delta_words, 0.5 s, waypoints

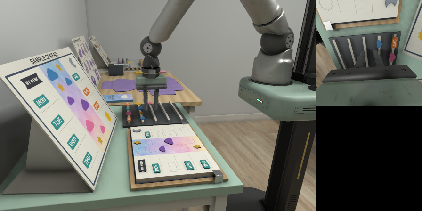R -26 295 832, 0 100 0, -99 0 -16, 26. Base. Camera 356, 0 33 94, 100 -1 0

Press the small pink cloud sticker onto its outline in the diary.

R left 9 down 5 away 137 tipaway 0
